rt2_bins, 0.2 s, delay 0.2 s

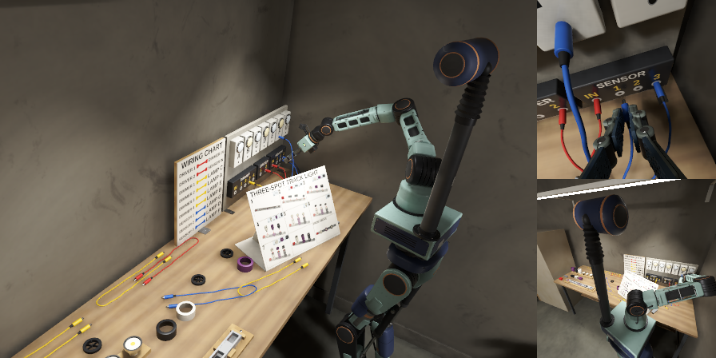R 730 -143 128, 59 13 -79, 21 -98 -1, 10. Base. Camera -395 1399 1036, 55 -69 -48, -74 -67 10

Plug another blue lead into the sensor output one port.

0 134 130 126 128 128 128 254 128 128 128
